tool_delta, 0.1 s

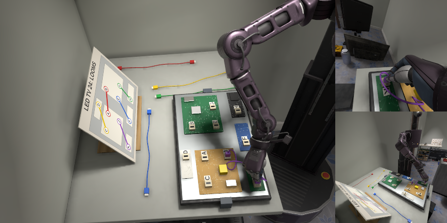R 259 943 456, 24 96 -15, -59 2 -81, 0, tips 12 39 105, 14 51 106, 6 38 53, -9 36 47, -18 35 42. Base. Camera 1040, -5 78 63, 100 6 0

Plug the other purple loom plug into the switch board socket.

R495499509501499501501t502522490i503479491m500500500r500500500l500500500 B500500500
